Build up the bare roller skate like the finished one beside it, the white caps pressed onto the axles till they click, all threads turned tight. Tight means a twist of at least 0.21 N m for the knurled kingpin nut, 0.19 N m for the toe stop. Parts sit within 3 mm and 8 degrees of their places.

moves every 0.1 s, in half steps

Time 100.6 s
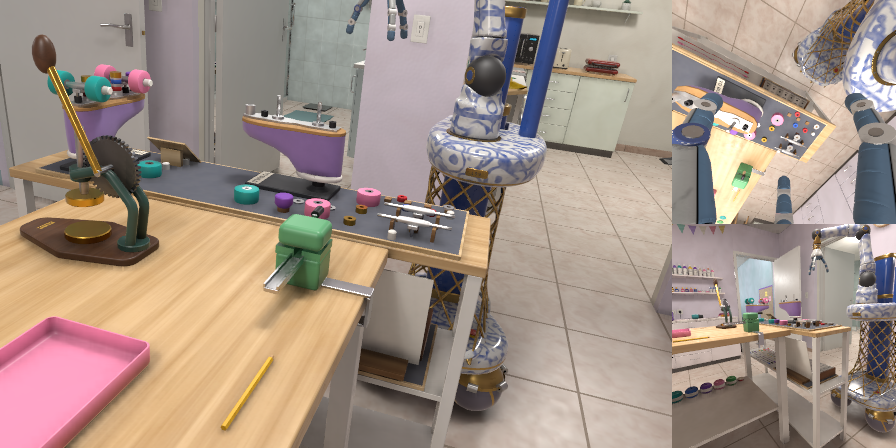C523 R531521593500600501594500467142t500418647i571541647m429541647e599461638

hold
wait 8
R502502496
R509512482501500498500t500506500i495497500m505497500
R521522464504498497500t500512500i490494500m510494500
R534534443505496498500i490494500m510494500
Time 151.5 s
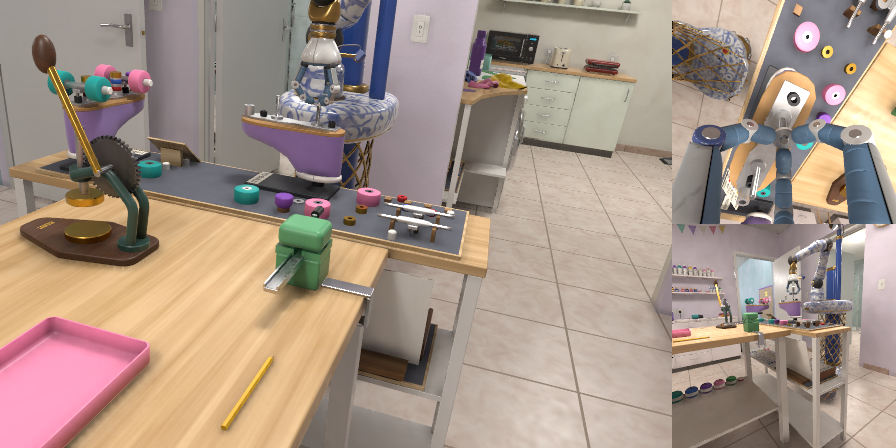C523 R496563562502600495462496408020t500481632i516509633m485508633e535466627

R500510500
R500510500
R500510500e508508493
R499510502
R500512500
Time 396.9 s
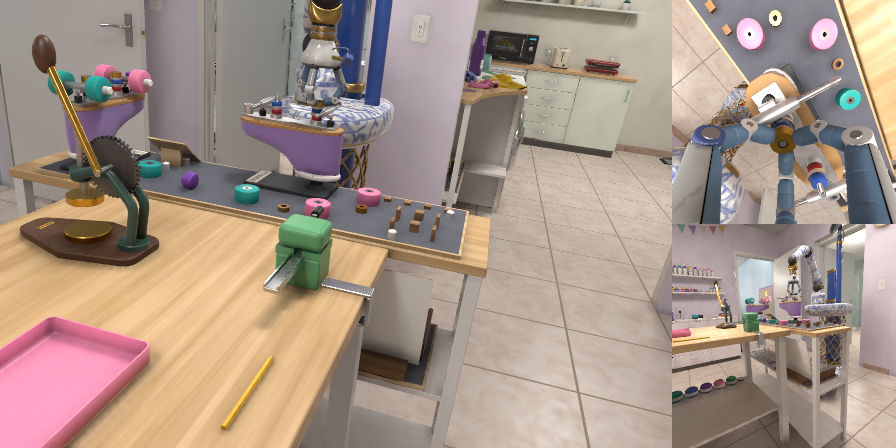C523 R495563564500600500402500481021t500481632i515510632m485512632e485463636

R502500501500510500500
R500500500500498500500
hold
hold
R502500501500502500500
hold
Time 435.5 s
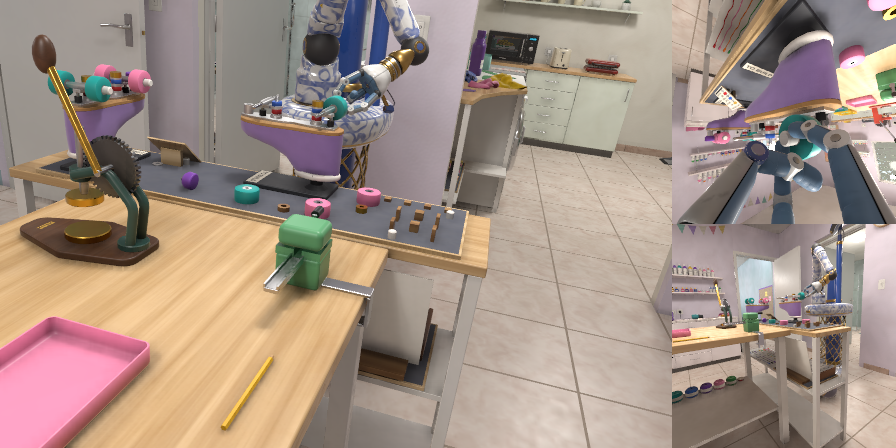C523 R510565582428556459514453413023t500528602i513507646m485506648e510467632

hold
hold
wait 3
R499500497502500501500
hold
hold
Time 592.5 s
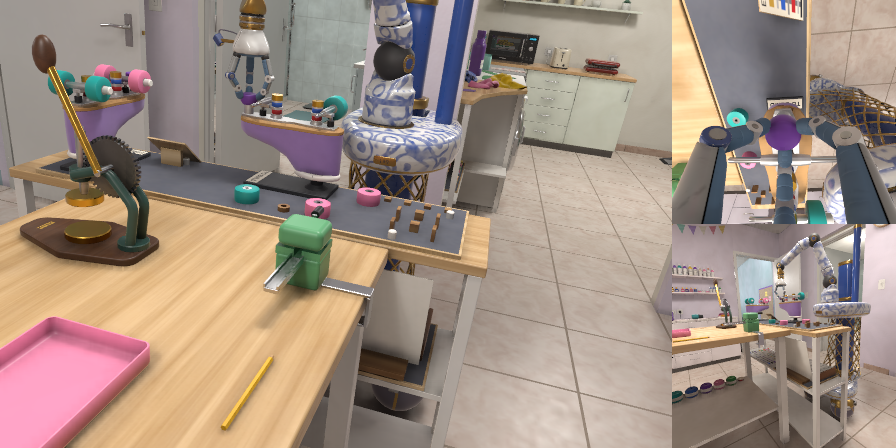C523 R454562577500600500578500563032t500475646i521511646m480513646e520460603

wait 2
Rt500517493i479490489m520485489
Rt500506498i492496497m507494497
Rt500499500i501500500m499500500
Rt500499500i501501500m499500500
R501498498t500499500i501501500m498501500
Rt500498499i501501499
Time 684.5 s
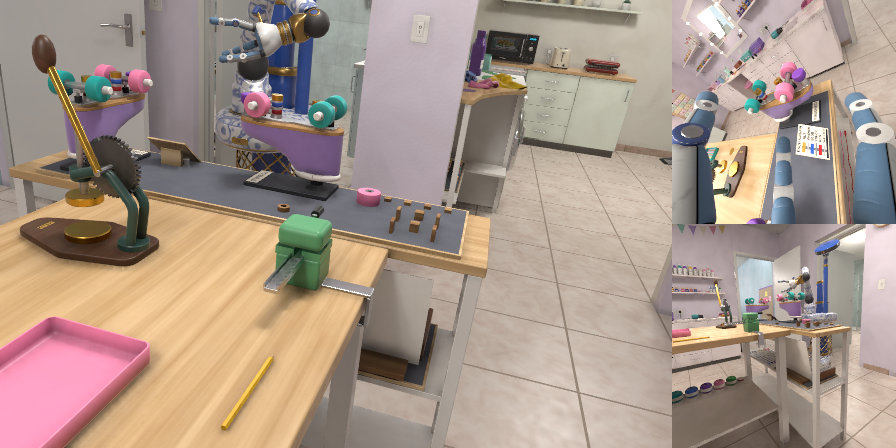C523 R432544610409535480526588539107t500414646i571541647m485508655e448494687

R500540500e500540500
R500540500e500540500
R500538500e500540500
R500538500e500540500
R500538500e500540500
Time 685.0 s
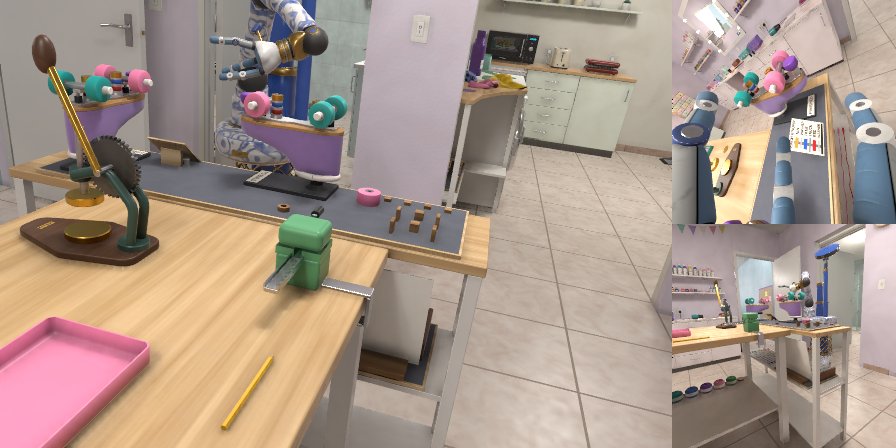C523 R432555610409535480526588539107t500414646i571541647m485508655e448506687

R500540500e500540500
R500538500e500540500
R498538500e500540500
R498540500e500540500
R500540500e500540500
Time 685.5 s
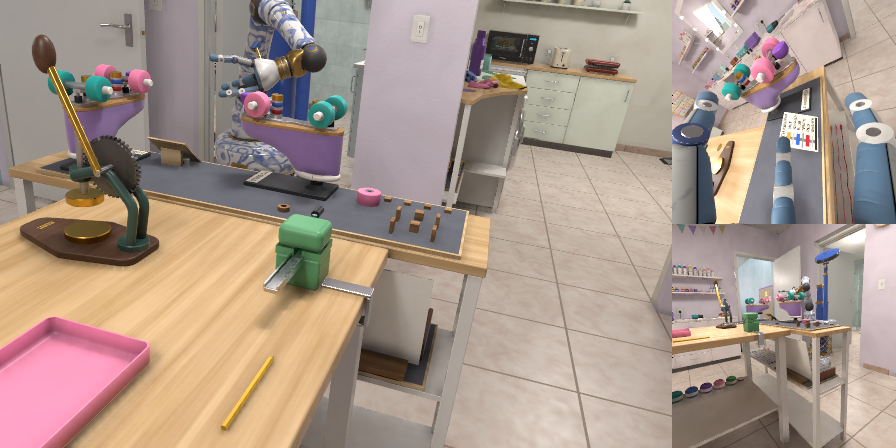C523 R432566610409535480526588539107t500414646i571541647m485508655e448517687

R500540502e500540500
R500540502e500540500
R500540500e500540500
R500540500e500540500
R500538500e500540500
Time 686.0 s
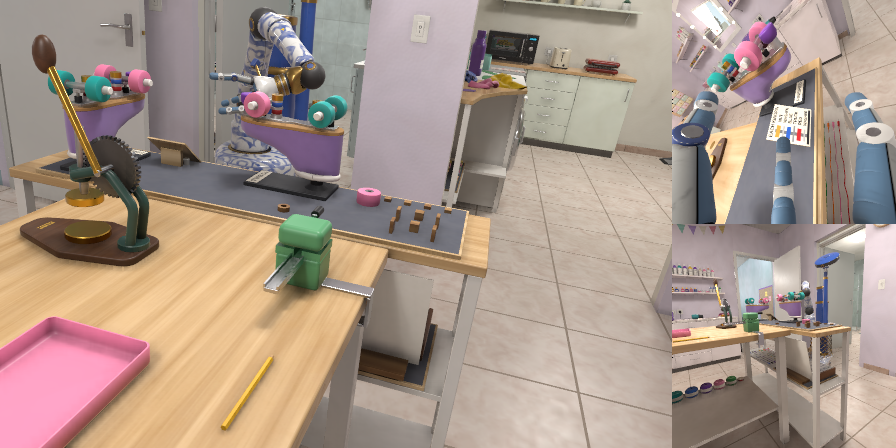C523 R432578610409535480526588539107t500414646i571541647m485508655e448528687

R500536500e500540500
R500532500e500538502
R500526500e498536504
R500516500e498524502
R500508500
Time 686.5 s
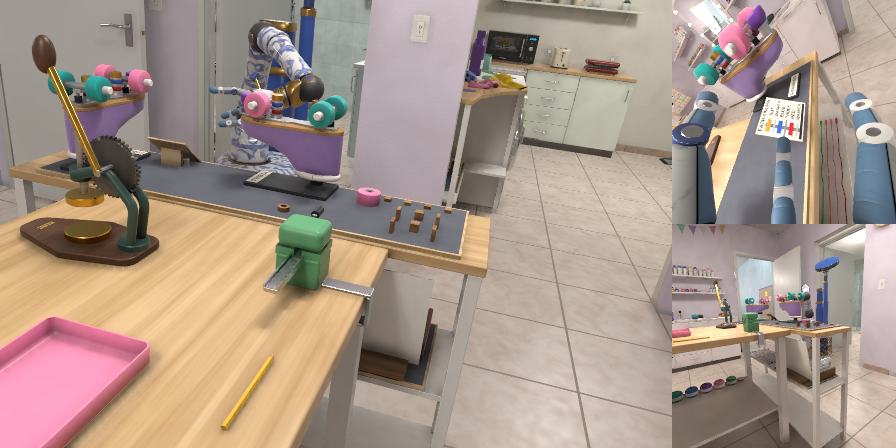C523 R432585610409535480526588539107t500414646i571541647m485508655e448538687

hold
R500502500
hold
hold
R494514486
R486530468
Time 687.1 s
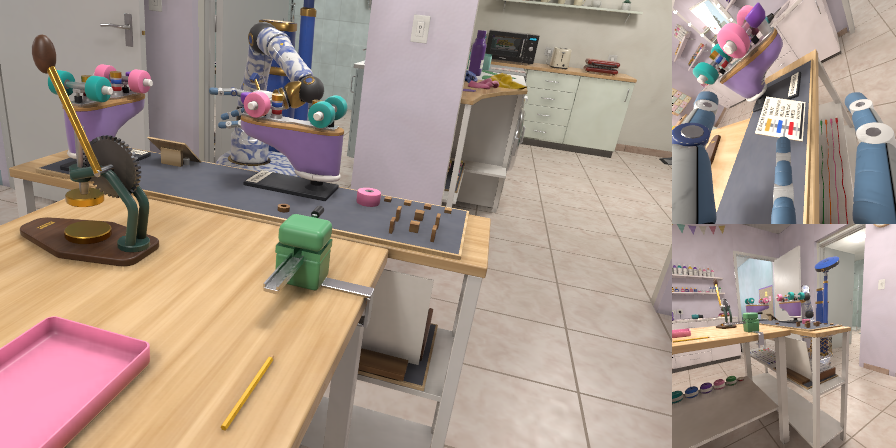C523 R432587609409535480526588539107t500414646i571541647m485508655e448538686

R481540456
R481544452
R483542454498498500500
R485536462
R488524474500498500500
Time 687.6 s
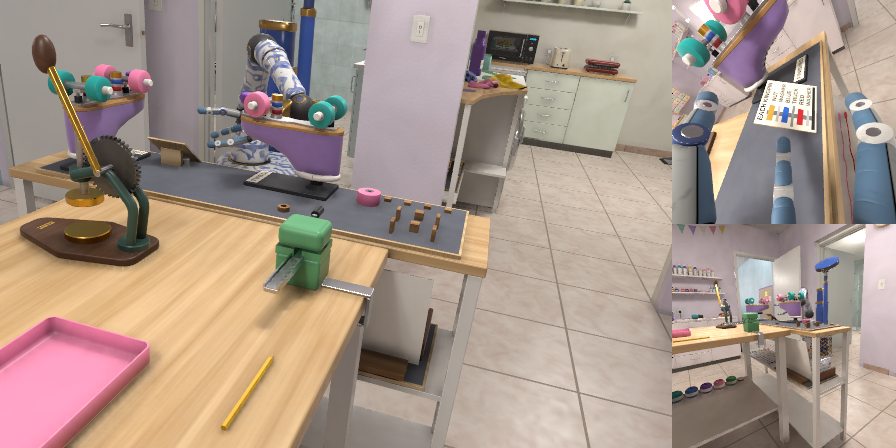C523 R427598597409535480526588539107t500414646i571541647m485508655e448546676

R492514484
R496508490500498500500
R498506494
hold
hold
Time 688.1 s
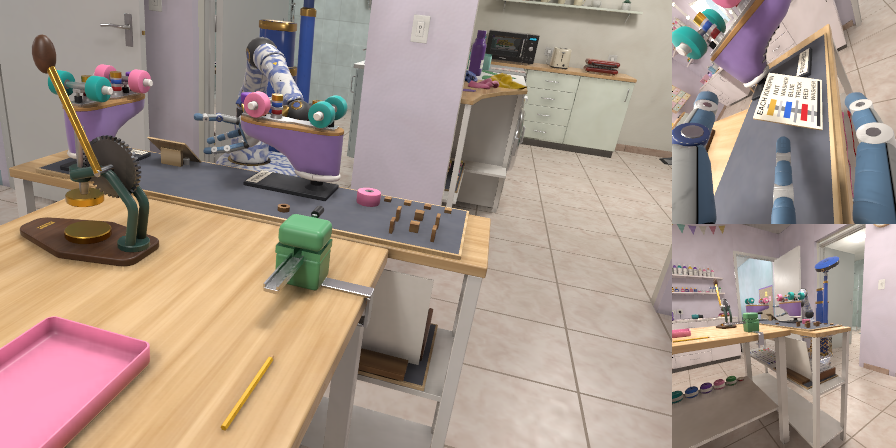C523 R426600594409535479525588539107t500414646i571541647m485508655e448548674

hold
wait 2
R500510502502506500500
R498522502506512498500
R494530500506512498500
R490530500504512498500
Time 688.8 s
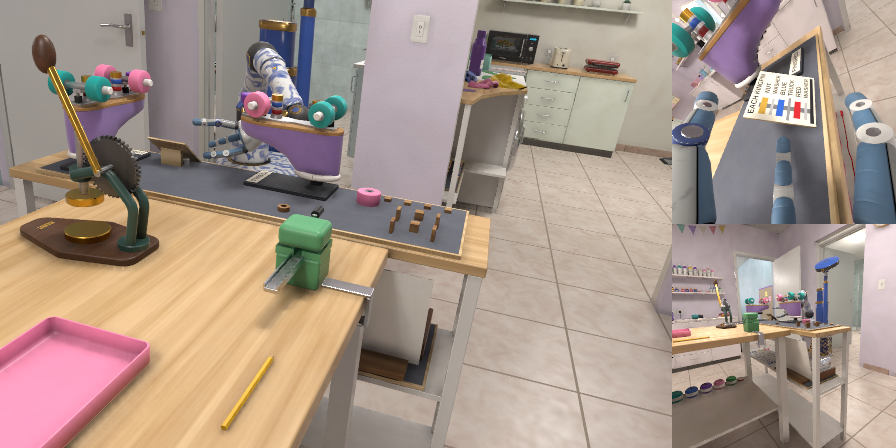C523 R425605595408537486529587540107t500414646i571541647m485508655e449552671

R488524500504508498500
R486516502502504498500
R488508504
R492504502
R496500500
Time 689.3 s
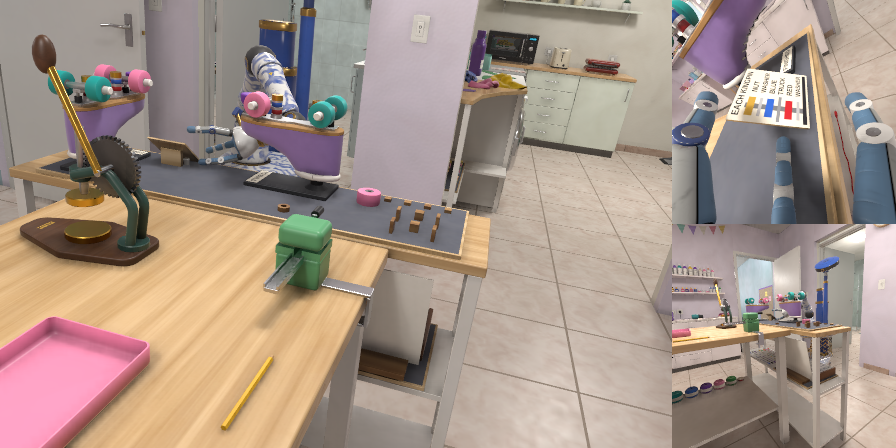C523 R422609595408538491531586541107t500414646i571541647m485508655e448554669

hold
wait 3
R498500500
R494502502500500502500
R490504504
R490504504
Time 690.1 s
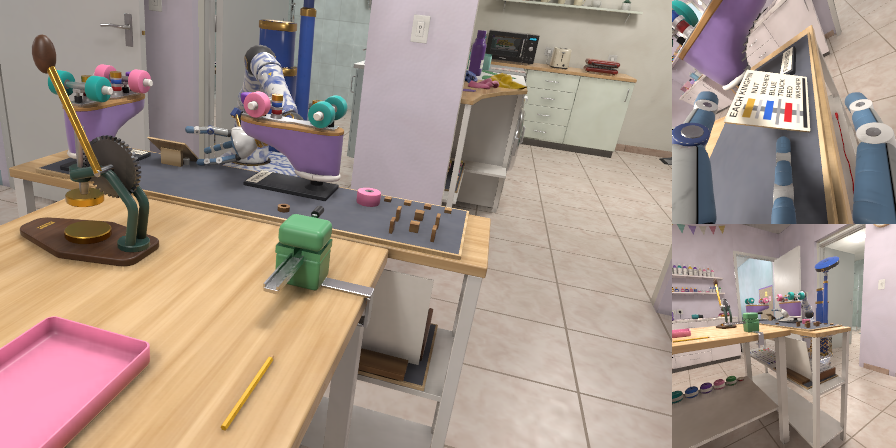C523 R421609595408537491531586541107t500414646i571541647m485508655e448553669

R490502504
R490500504
R490500504500502502500
R490502504
R490502504498502504500
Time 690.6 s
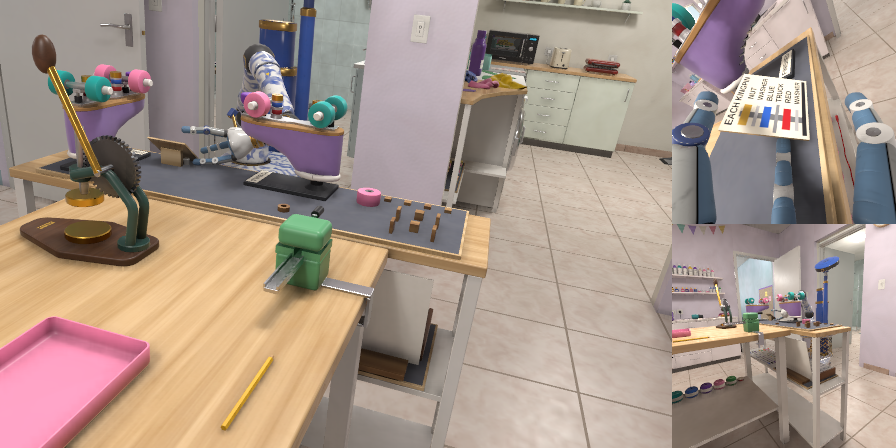C523 R418610596407536492530586540107t500414646i571541647m485508655e447553669

R488500504498502504500
R490502504500502504500
R490502504500502506500
R490500502498502506500
R490500502498504506500
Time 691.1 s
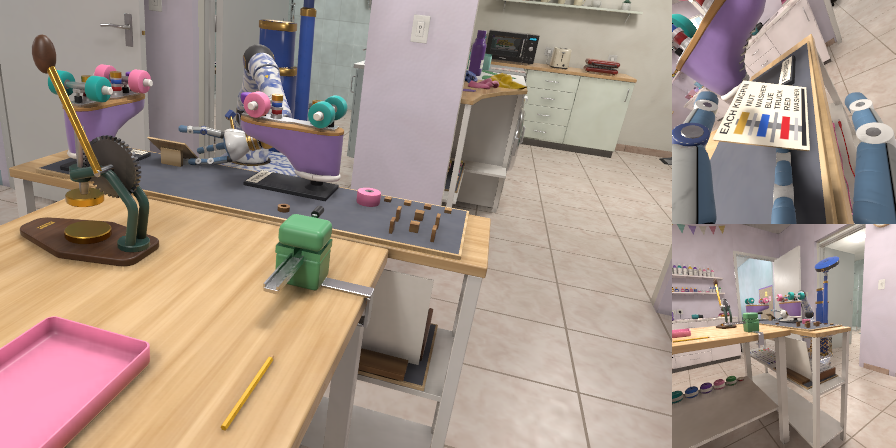C523 R415610597405532493527588538107t500414646i571541647m485508655e447553669

R490500504498504506500
R490502504498504506500
R490502504498504506500
R490502502498506506500
R490500502498506504500
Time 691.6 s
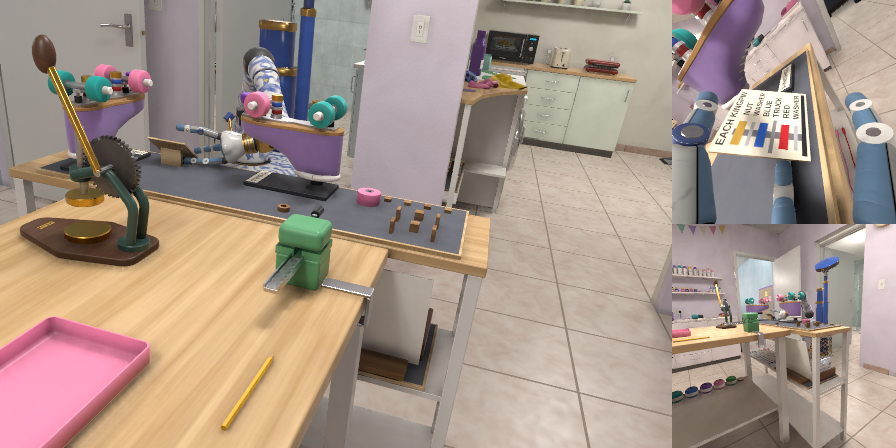C523 R412610598404526497523591535107t500414646i571541647m485508655e447555667

R490500502498506504500
R488500504496506504500
R488500504496506502500
R490500504498508504500
R490502502498508504500
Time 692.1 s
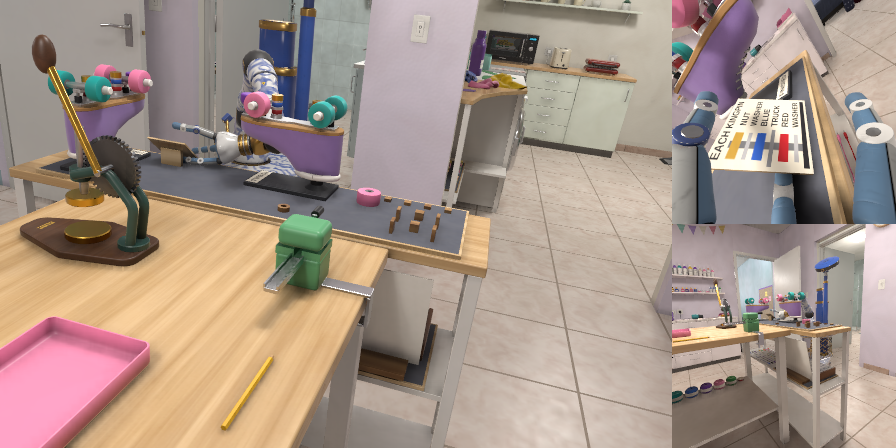C523 R409610599403523502522592531107t500414646i571541647m485508655e447557665

R490502500498508504500
R488500502498508504500
R490500502500506502500
R490500502500506502500
R488500504
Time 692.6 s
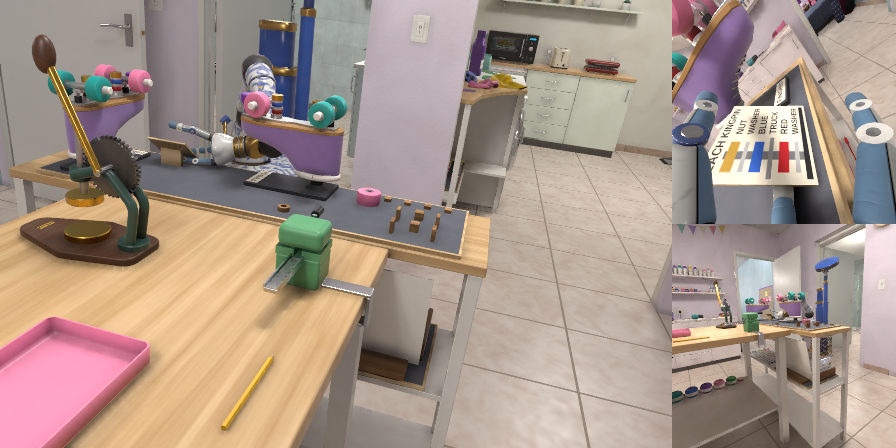C523 R406611600402520509522593529107t500414646i571541647m485508655e447560663

R488500504500502500500
R488500502500504500500
R490500502
R490500502500502502500
R488500502500504502500
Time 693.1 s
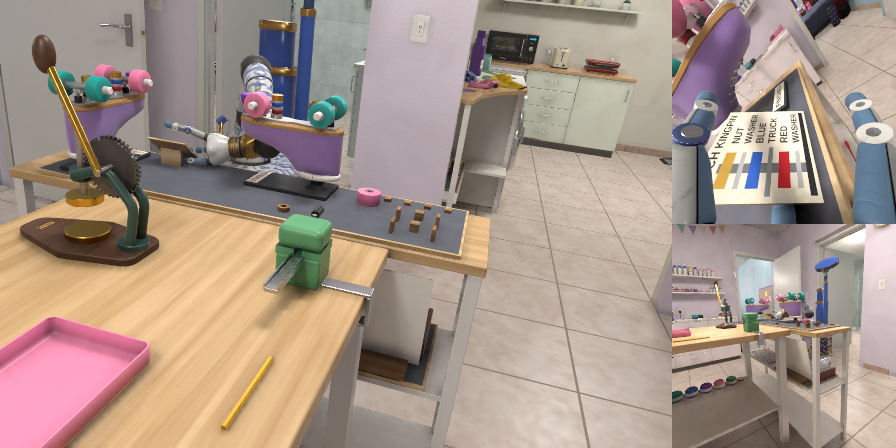C523 R403611601403520511522593528107t500414646i571541647m485507655e445560663

R488500502
R488500504500502500500
R490500504500504500500
R490500502
R488500502498504500500
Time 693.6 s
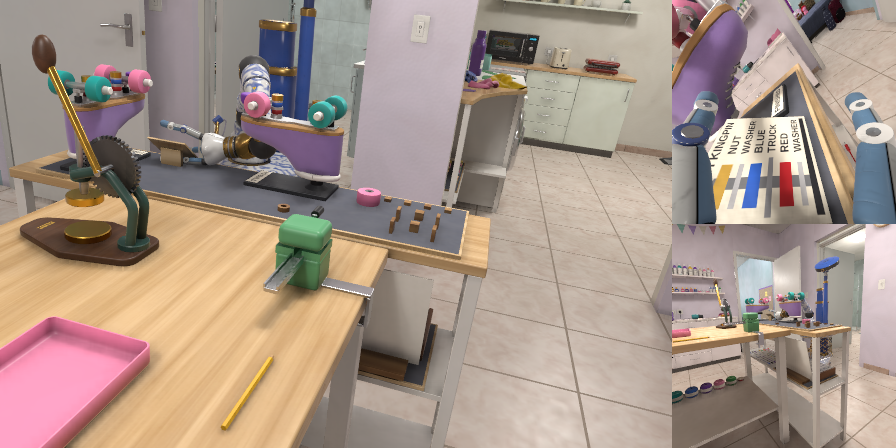C523 R400611601403520514523593527107t500414646i571541647m485507655e444561662

R488500504
R492500502500502502500
hold
R498500500
hold
hold
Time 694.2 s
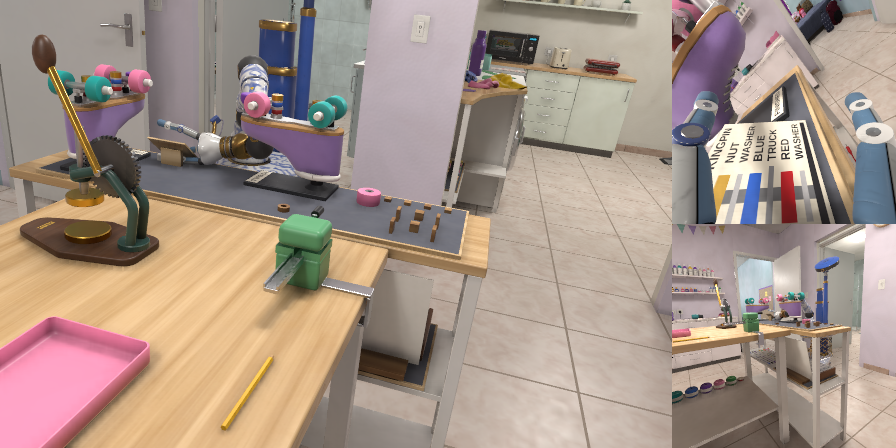C523 R398611602403519516523594526107t500414646i571541647m485507655e443561662

hold
R510500498500498500500
R522500496502494500500
R528500494502492500500
R528498492500492498500
